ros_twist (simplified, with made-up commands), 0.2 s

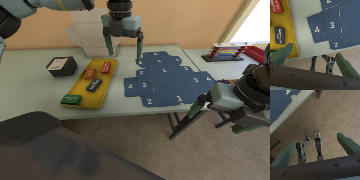R 407 -143 126, 0 0 -100, 0 -100 0, 110. L 523 196 209, 0 0 -100, 0 -100 0, 110. Base. Head 22 49. Camera 219 29 394, 61 24 -76, 37 -93 0

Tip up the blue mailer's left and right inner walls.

right_twist: {linear: {x: 0.000, y: 0.000, z: 0.000}, angular: {x: 0.00, y: 0.00, z: 0.00}}
right_gripper: {position: 0.110}
left_twist: {linear: {x: 0.000, y: 0.000, z: 0.000}, angular: {x: 0.00, y: 0.00, z: 0.00}}
left_gripper: {position: 0.110}
cmd_vel: {linear: {x: 0.078, y: -0.144}, angular: {z: 0.29}}
head: {pan: 0.00, tilt: 0.00}
